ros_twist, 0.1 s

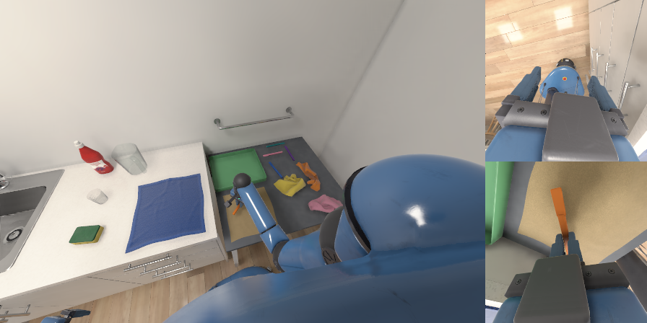R 457 -183 840, 4 4 -100, -84 -54 -5, 12. L 251 515 877, 0 0 -100, 85 -53 0, 94. Base. Head -25 50. Camera 100 -32 1651, 58 -27 -77, -42 -91 0

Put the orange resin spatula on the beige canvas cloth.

right_twist: {linear: {x: 0.032, y: -0.039, z: -0.010}, angular: {x: -0.04, y: 0.01, z: -0.63}}
right_gripper: {position: 0.009}
left_twist: {linear: {x: 0.000, y: 0.000, z: 0.000}, angular: {x: 0.00, y: 0.00, z: 0.00}}
left_gripper: {position: 0.094}
cmd_vel: {linear: {x: 0.000, y: 0.000}, angular: {z: 0.00}}
head: {pan: 0.00, tilt: 0.00}
